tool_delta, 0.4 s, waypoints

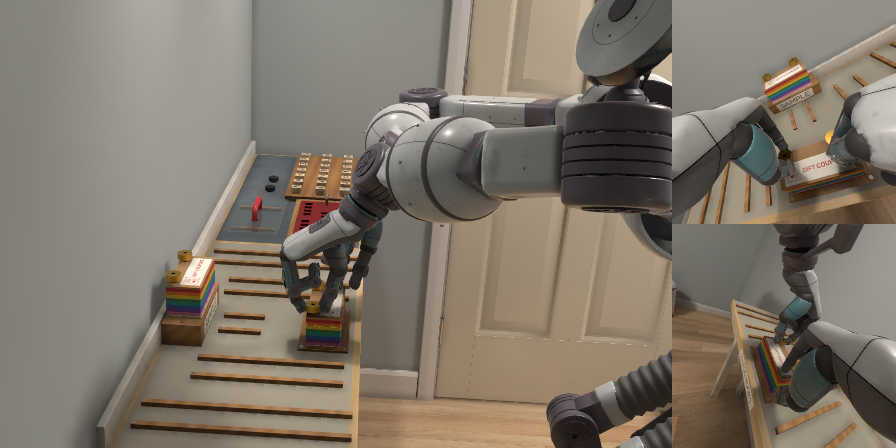R 46 612 1370, -14 96 -24, -60 -28 -75, 16, tips 22 32 153, 23 84 155, 9 54 93. L -13 606 1259, 4 100 4, 99 -5 9, 8, tips 22 -37 153, 24 -76 155, 9 -55 79. Base. Camera 681, 2 35 94, 100 -4 0

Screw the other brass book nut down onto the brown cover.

R500499505502500500499t500500500i500498500m500500500 L501500501500500509492t503473491i504526489m500500500 B500500500
